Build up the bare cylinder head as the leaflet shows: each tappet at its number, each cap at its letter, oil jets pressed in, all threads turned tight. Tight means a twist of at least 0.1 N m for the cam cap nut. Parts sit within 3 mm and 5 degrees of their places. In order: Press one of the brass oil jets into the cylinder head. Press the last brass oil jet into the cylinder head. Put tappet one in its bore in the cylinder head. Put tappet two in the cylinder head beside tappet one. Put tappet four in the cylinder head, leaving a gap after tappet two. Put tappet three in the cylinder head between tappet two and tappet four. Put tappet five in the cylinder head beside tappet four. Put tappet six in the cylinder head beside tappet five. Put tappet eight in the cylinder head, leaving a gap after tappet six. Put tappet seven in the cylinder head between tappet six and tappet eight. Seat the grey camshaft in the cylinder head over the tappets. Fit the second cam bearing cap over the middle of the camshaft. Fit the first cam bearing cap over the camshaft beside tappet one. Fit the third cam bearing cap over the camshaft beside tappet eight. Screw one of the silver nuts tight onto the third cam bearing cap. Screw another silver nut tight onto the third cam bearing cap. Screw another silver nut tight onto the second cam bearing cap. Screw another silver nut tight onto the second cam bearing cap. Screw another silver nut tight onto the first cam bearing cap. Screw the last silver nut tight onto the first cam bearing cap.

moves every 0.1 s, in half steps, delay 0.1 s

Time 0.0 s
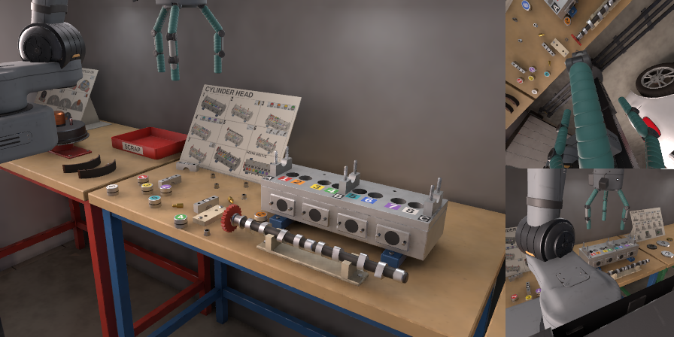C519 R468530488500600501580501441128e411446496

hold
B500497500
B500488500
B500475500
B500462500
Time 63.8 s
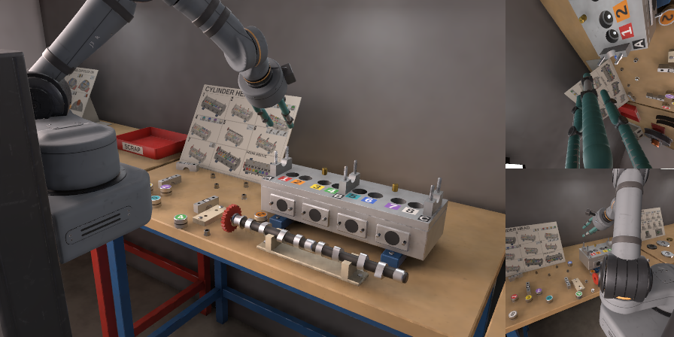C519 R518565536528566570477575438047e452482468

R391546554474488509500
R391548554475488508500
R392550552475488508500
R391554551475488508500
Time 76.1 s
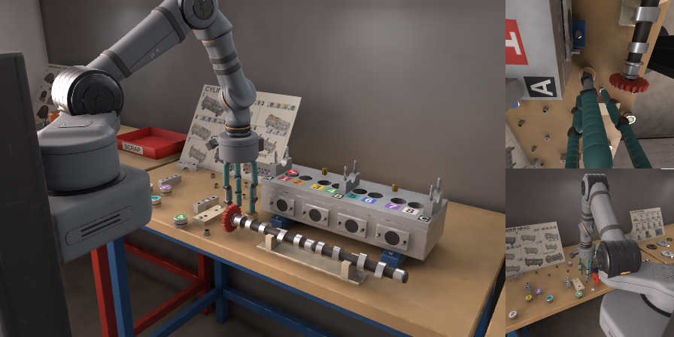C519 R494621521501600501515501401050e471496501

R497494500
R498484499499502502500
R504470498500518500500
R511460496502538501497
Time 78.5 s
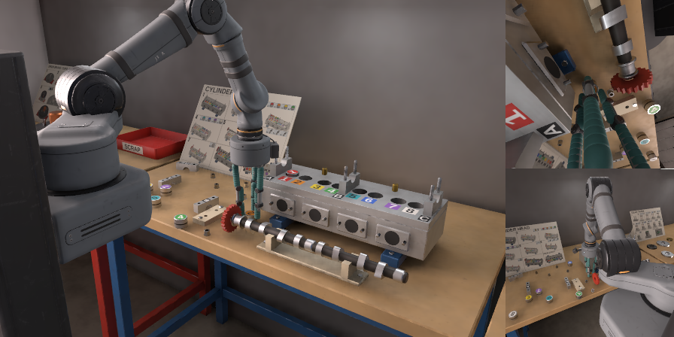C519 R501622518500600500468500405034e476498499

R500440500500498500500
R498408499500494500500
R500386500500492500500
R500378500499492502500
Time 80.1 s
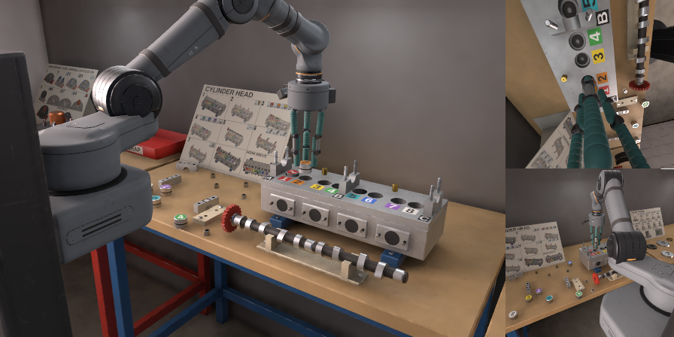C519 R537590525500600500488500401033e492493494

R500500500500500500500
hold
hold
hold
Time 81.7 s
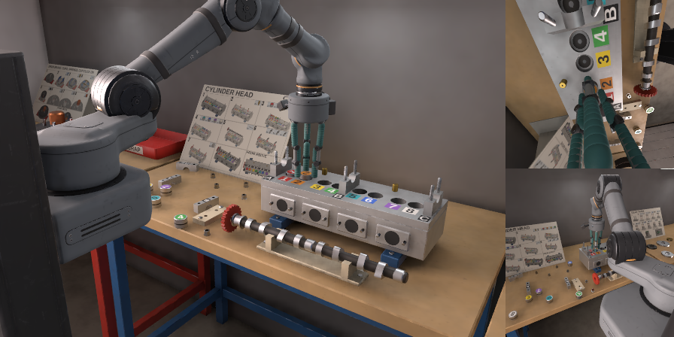C519 R537597525500600501490501400033e494497495

hold
hold
R501502498500500500510
R501502498500500500507
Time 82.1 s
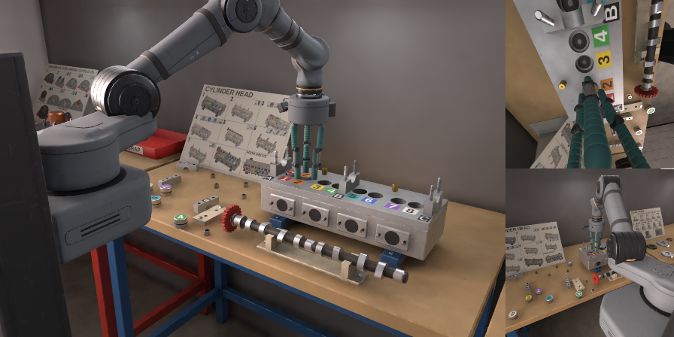C519 R537598525499600501490501401033e495497495

hold
hold
R499498502
hold
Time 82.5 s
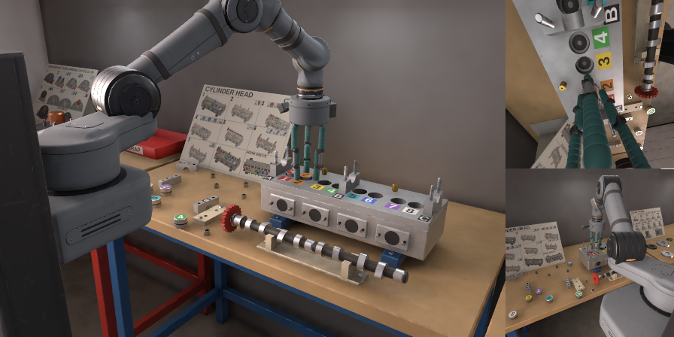C519 R538598525499600501490501401041e495497495

R500498500
R500490500
R497476500
R480446499500496500500
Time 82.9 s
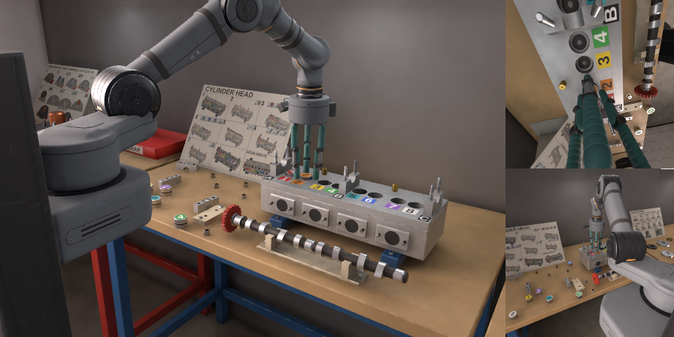C519 R537597525499600501490501401041e494497495

R461418496500492500514
R441404495500490500500e436440482
R426408492499490502500
R406432490499488502500
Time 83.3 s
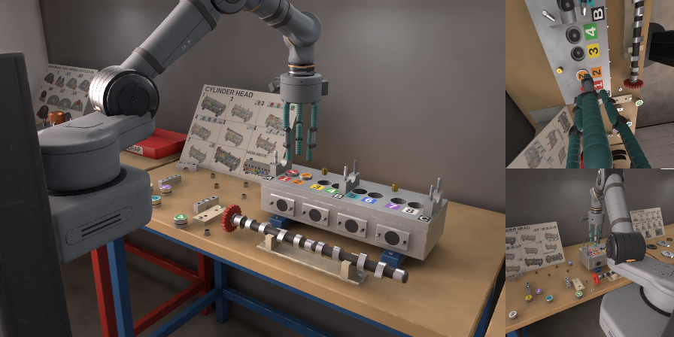C519 R530582524500600501495501400047e485487492

R391466489499488502500
R384506488497488500500
R386536489496488502500
R390556490497488503500
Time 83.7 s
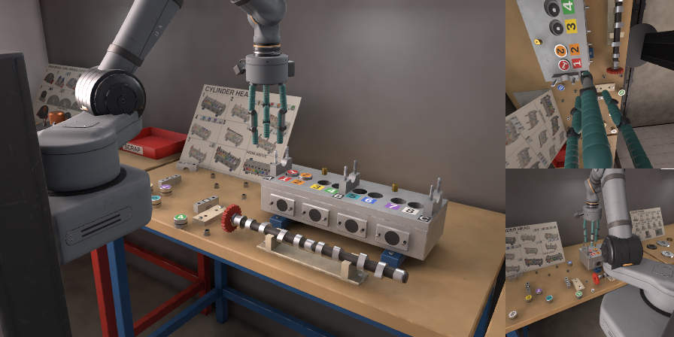C519 R508574522501600502503502400055e466475487

R397566488499488502500
R401572489499490502500
R401574489499490502500
R404576492500488500500
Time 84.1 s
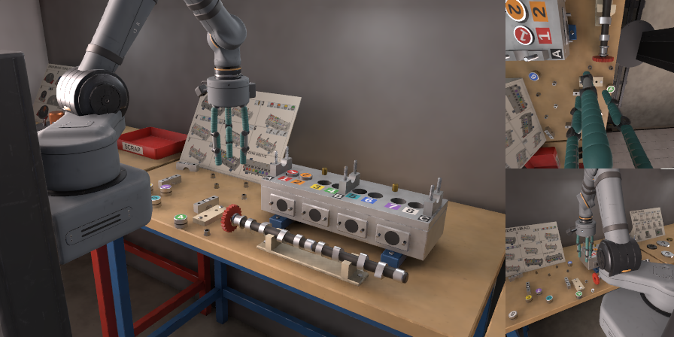C519 R486588519500600501512501401055e454474488

R404576492500488500500
R406576490500490500500
R411572490502490501500
R434562494502492501500
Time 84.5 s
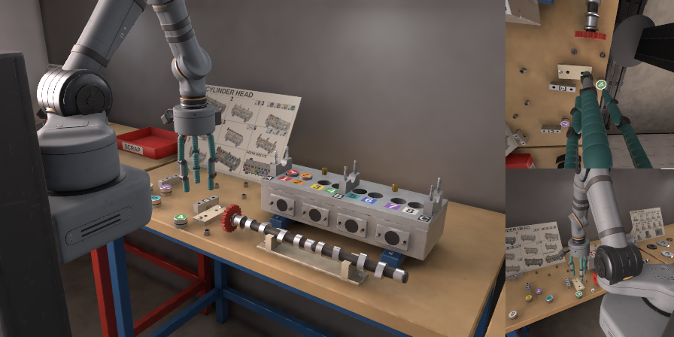C519 R465604517500600500520500402055e447479495

R461546496500496500500
R483526499e492520512
hold
hold
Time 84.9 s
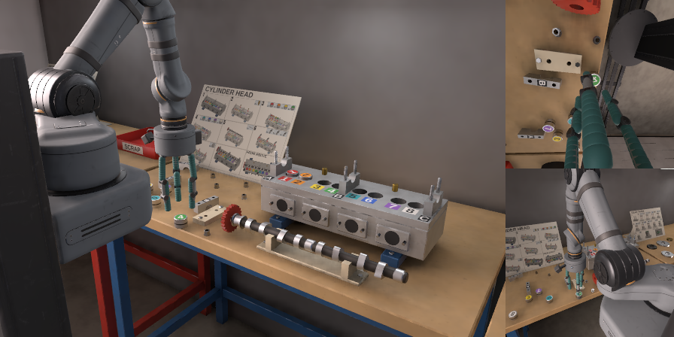C519 R455615516500600500524500403055e444485500

hold
hold
hold
R500516500500498500500
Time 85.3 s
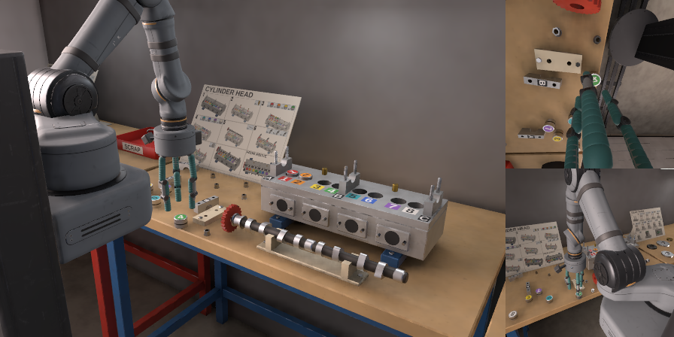C519 R455615516500600500523500403055e444485500

R501530498500496500500
R503534500499496502500
R502528501500496500476
R500518500500498500500
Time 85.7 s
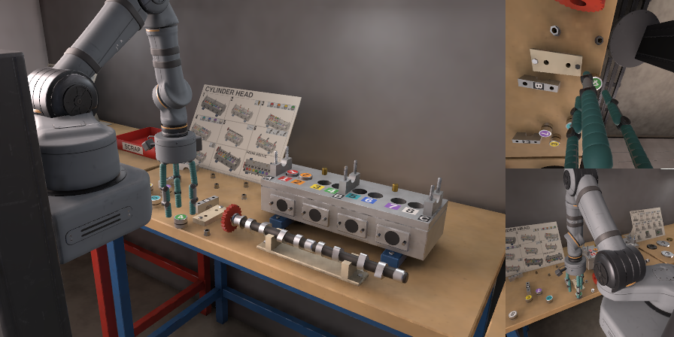C519 R455620516500600500525500403055e447489503

R498506499500502500500
R500500500500504500500
hold
R500500500500502500500
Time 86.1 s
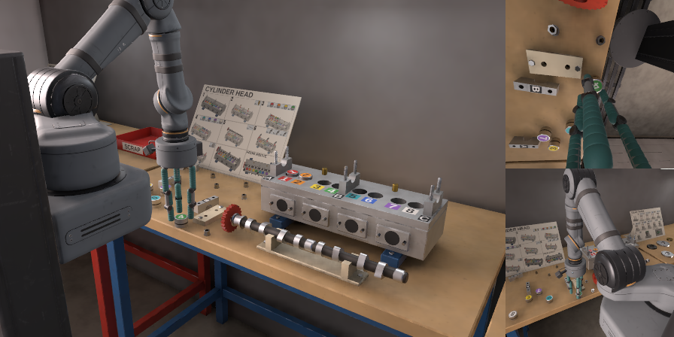C519 R455622516500600500525500403041e448491504

hold
hold
hold
R500498500
R500490500
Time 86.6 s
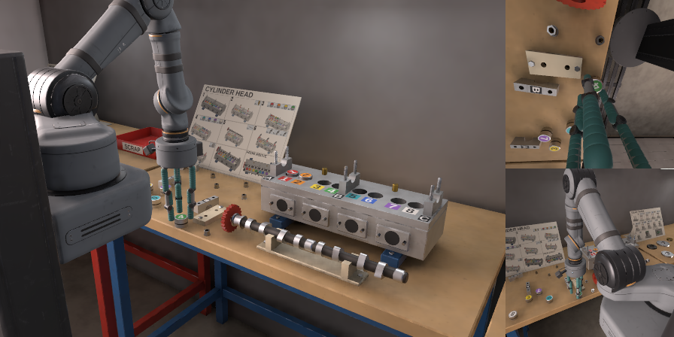C519 R455622516500600500524500403041e448491504

R506478500
R534458497500492500500
R568444497500484500500
R593438495500480500500
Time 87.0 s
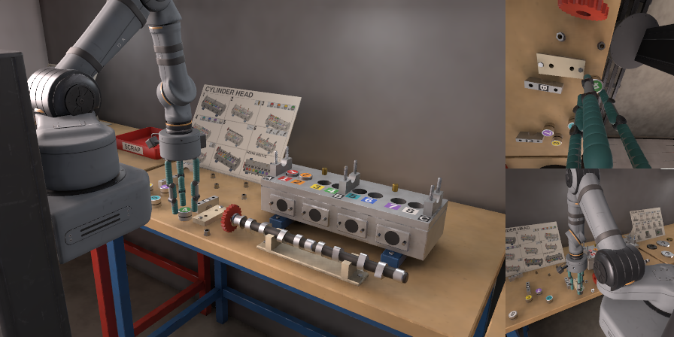C519 R460616515500600500528500404041e448487501

R606438496500478500500
R609438496500478500500
R610438497500478500500
R612440495501476498500
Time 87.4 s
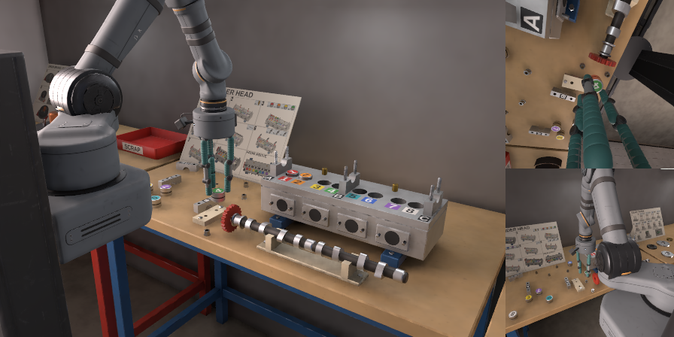C519 R482602515499600501543501410041e458479493

R612442495501476498500
R616446497500476500500
R616454497500476500500
R619462496501476498500
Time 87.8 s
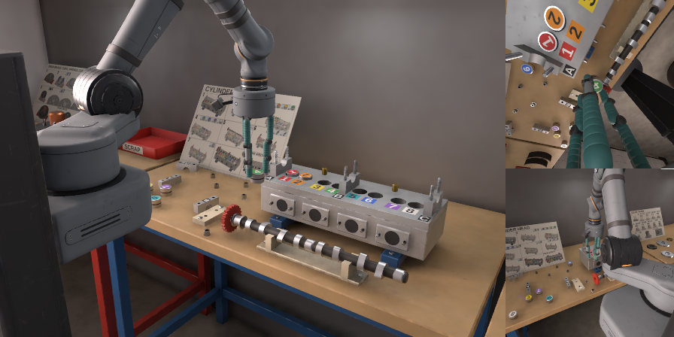C519 R507590514499600501559501419041e469477488

R622468496501476498500
R625478496501476498500
R625492496501478498500
R622506496501478498500
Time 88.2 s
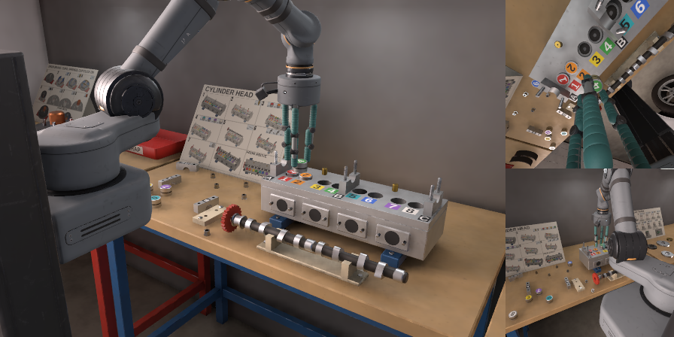C519 R533584514499600501573501431041e487482486

R613518497501480498500
R576534497503486497500
R537544500503494497500
R510530503
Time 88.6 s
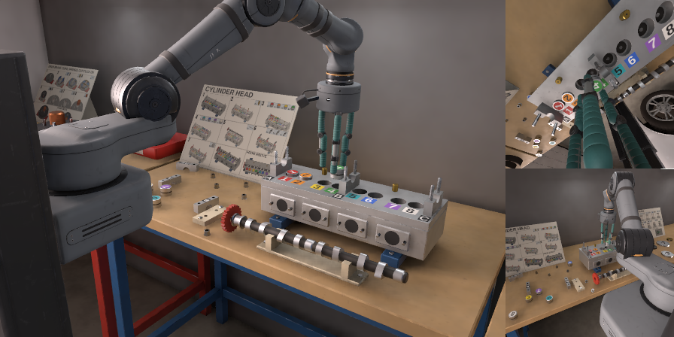C519 R553589513498600501581502441041e505494485

R500510503
hold
hold
hold
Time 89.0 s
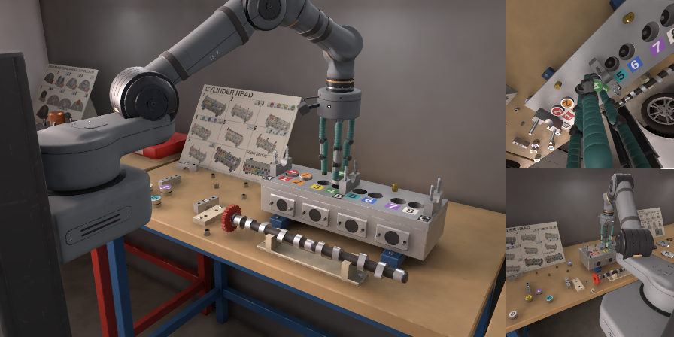C519 R554592513500600502581501441041e506496485

hold
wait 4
R500502500
R498506499
R498510499
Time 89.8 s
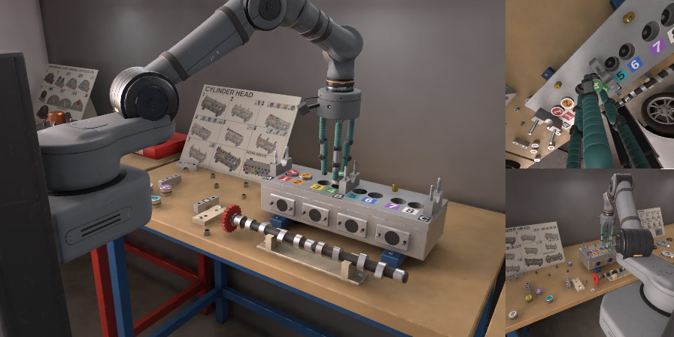C519 R554592513500600502581501441041e506496485

R500510500
R502510501
R500508500
R500508500
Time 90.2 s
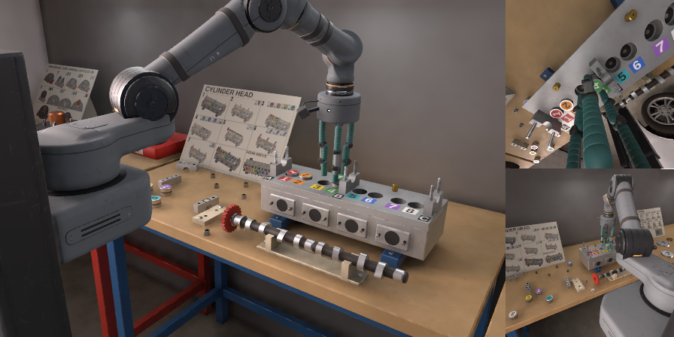C519 R554594513499600502581501441041e507497485

R500510500
R500510500
R500510500
R500510500
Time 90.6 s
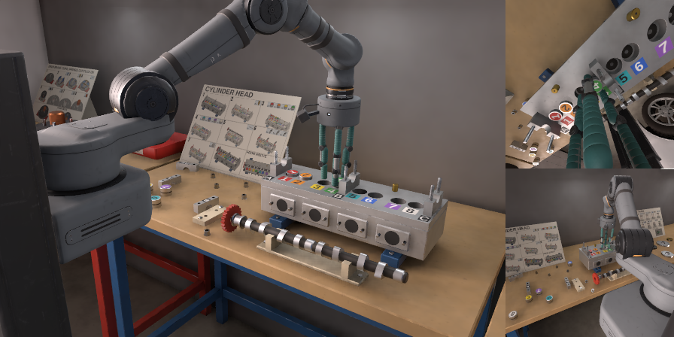C519 R554596513500600502581501441041e507498486

R500510500
R500508500
hold
hold
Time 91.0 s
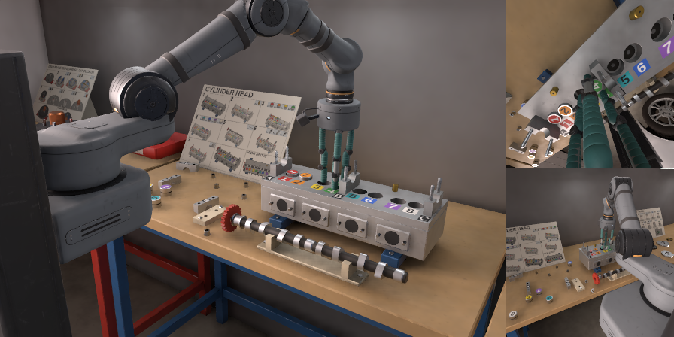C519 R554598513500600502581501441041e508499486

R500500500499500502500
hold
hold
hold
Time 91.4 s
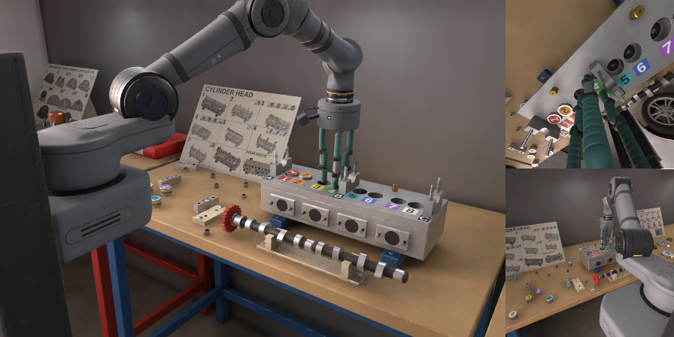C519 R554598513499600501581501441041e508499486

hold
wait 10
R500500500500500500510
R500500500500500500508
hold
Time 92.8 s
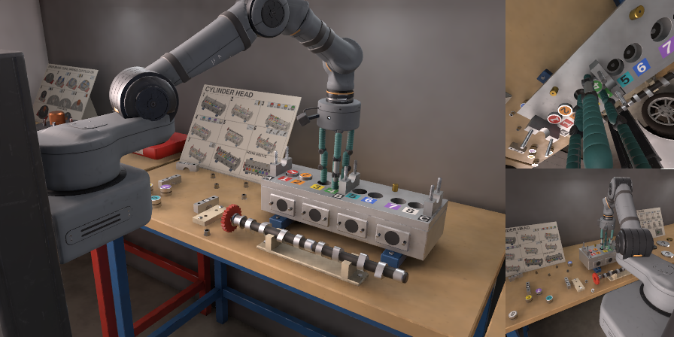C519 R554598513499600501581501441044e508499486

hold
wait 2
R500492500
R500474500
R490454505
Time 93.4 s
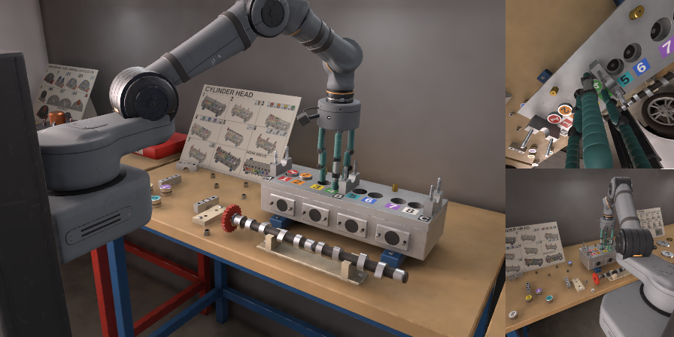C519 R554598513499600501581501441049e508499486

R463434516e458460503
R433424527500498500497e434448509
R411426537
R397440544
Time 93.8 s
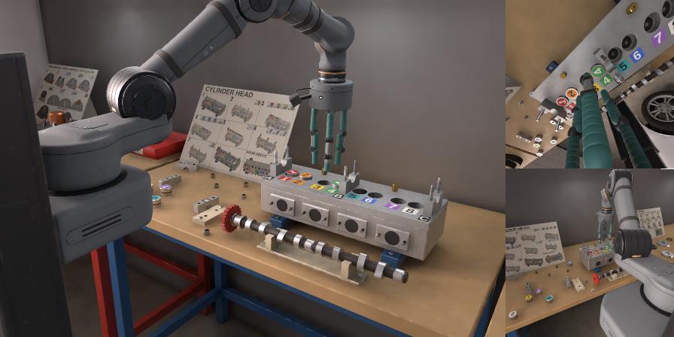C519 R546585516499600502581502442047e499490486

R390460546
R386478547
R382494549499498502500
R382506549
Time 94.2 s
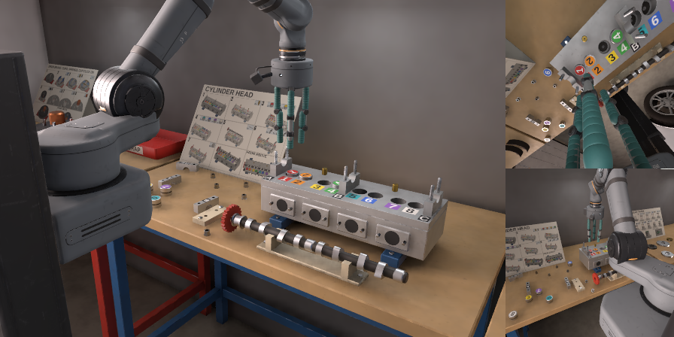C519 R523575526500600502581501442046e481480489

R385520549
R385530549499500502500
R388536549
R388540549
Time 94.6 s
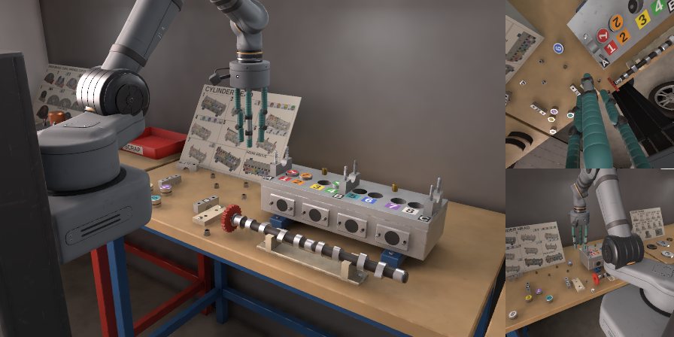C519 R498579536500600501582501442046e465478495

R389544547
R390544546502498501500
R390548546
R393550545
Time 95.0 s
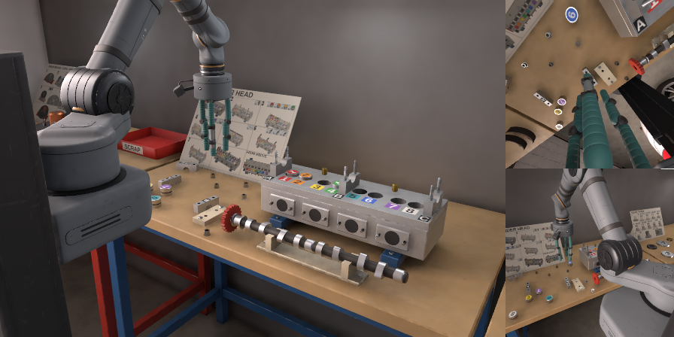C519 R473588546499600500582501443046e452480503

R393550545500498500500
R392550547
R392550547e432540539
R393550545e432542537
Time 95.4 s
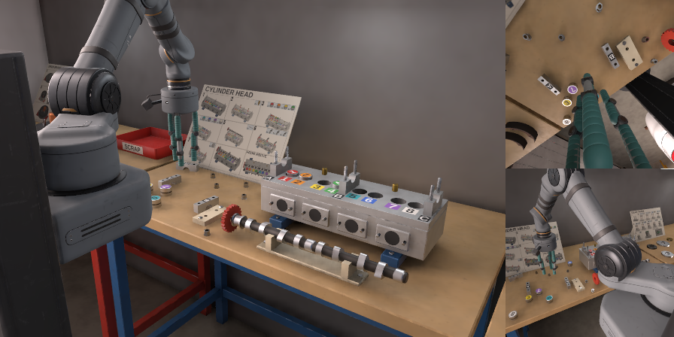C519 R450599555500600499583500444046e438487513

R393550545e433546535
R404548542502498501500e438546529
R430544530e456540523
R459536517
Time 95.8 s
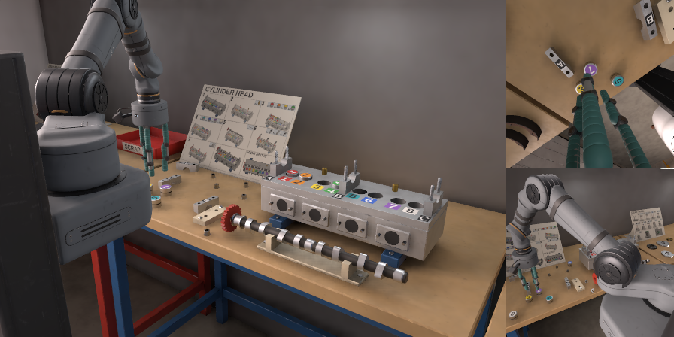C519 R427610564500600499583500444046e424498521

R484520507
R497504503
hold
hold
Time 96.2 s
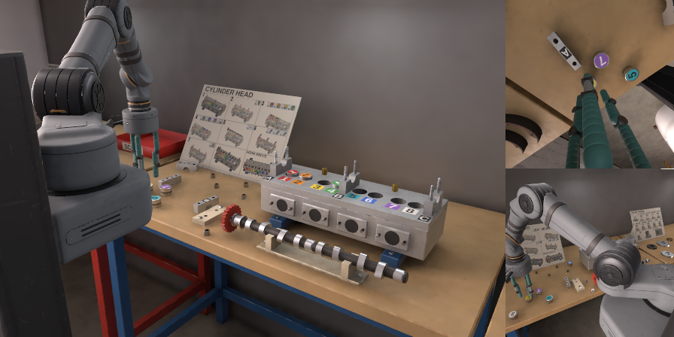C519 R421615567500600499583500444046e420502523

hold
hold
R503500500
hold
hold
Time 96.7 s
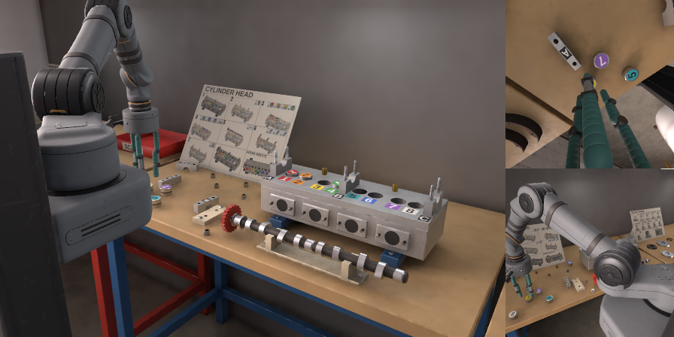C519 R422615567499600500583500444046e420502523

R502500501
hold
hold
R500510500
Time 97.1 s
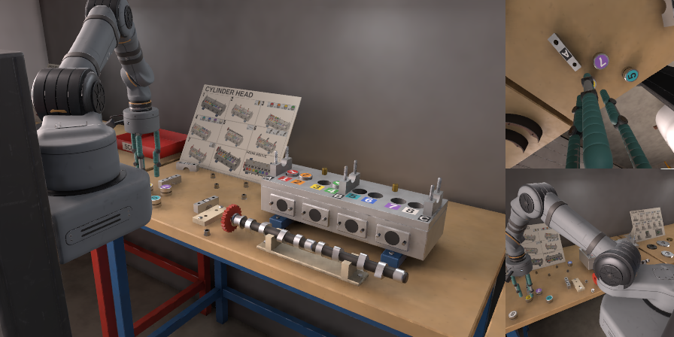C519 R422615567499600500583501444046e421502523

R498526499503498500500
R499534502
R499530502500498500477
R500520500
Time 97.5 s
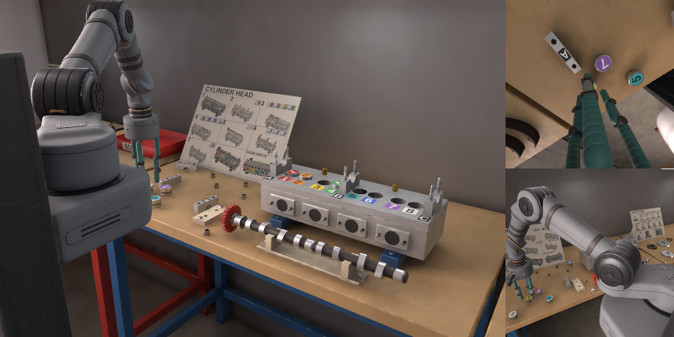C519 R422621567499600501584501445046e421504524

hold
R500502500500502500500
R500500500500504500500
hold
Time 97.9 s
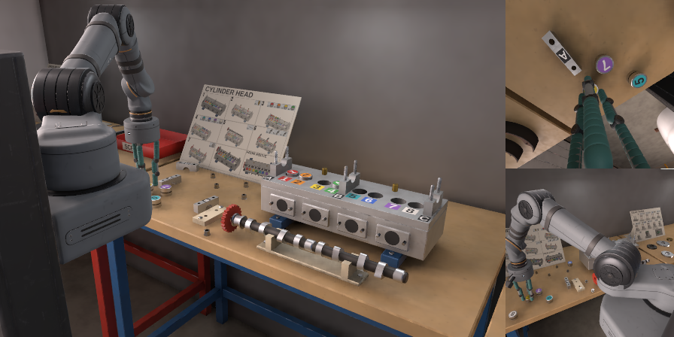C519 R422622567499600500583501445034e421506526

hold
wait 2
R498500499
hold
hold
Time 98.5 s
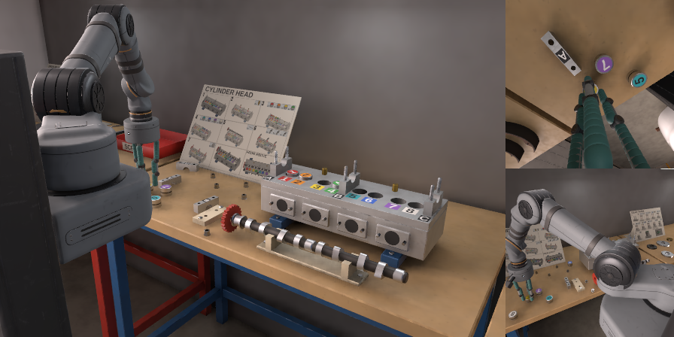C519 R422622567499600500583501444033e421506525

hold
R500490500
R505476497
R533456486
R566440475500502500500
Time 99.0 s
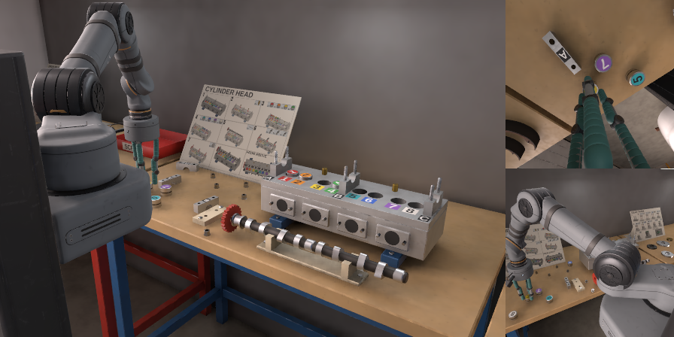C519 R422620566499600500583501444033e421504524

R591432464
R602432458
R604432458
R603434456
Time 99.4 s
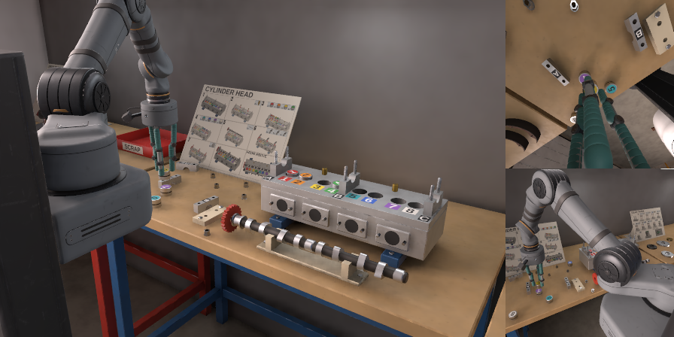C519 R440606560499600502582502443033e432492517

R603434456498502499500
R606432456
R607434457
R607436457
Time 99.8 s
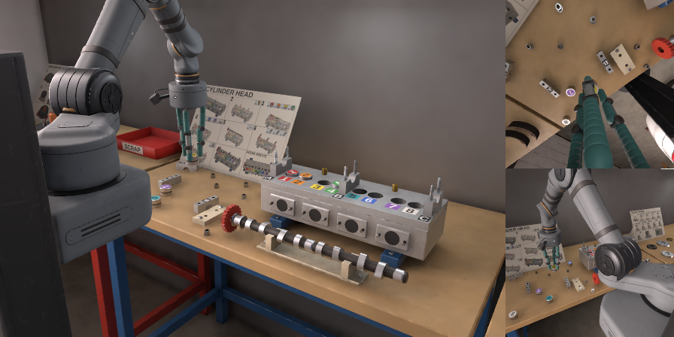C519 R462592551500600502582501443033e445482506

R609440456
R609442456
R610446454498502499500
R613450454
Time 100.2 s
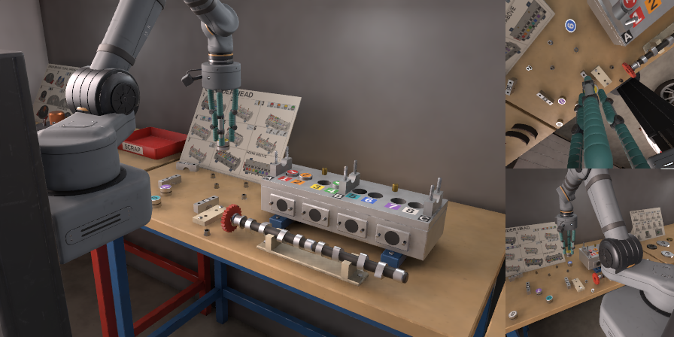C519 R485578542499600502582502443033e457477497

R616460454
R616472454e567512481
R620490452500502500500
R618508451
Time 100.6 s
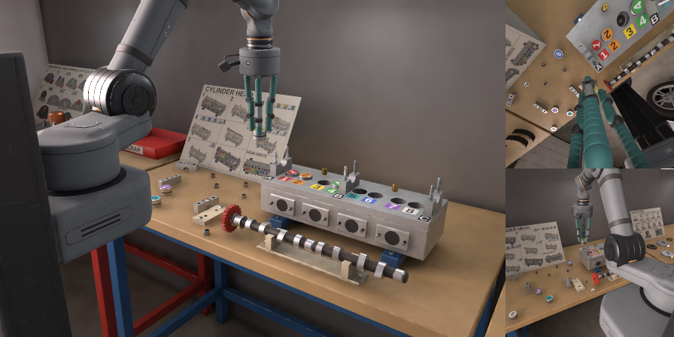C519 R510569532499600501582501442033e471477491

R617528452
R611546456
R601566462
R585580468501502498500
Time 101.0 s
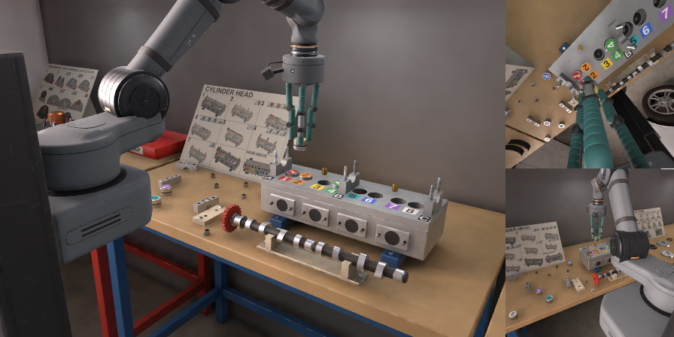C519 R535575522499600501581502442033e490484488

R554576480
R525560492
R506534500
hold
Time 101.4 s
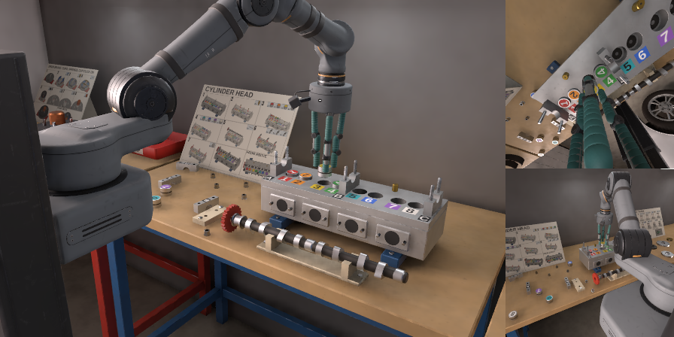C519 R549590517498600501581502441033e503494487

hold
hold
hold
R499504502
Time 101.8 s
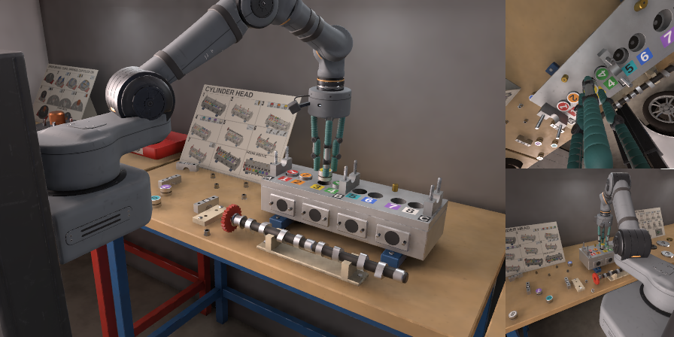C519 R548592517499600502581502441033e502495488

R499508502498498499500
R499510502
R499510502
R500510500
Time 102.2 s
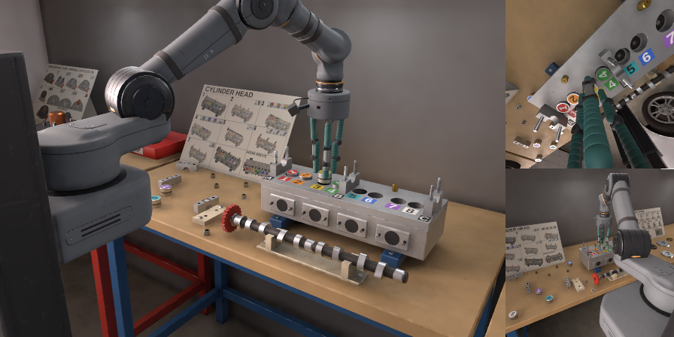C519 R548593517500600501581501441033e502495488

R500510500
R498510499
R500510500
R500510500
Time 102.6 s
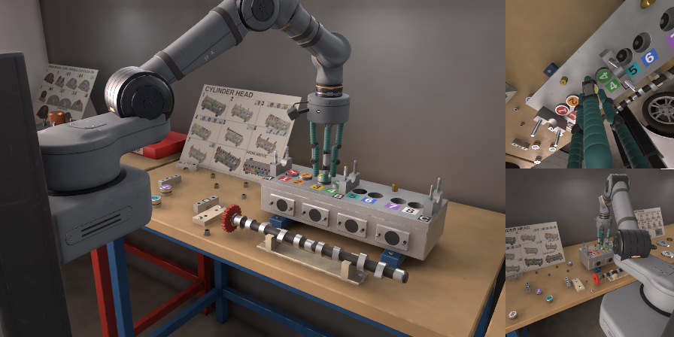C519 R548596517500600501581501441033e503496489

R500510500
R500510500
R500508500
hold
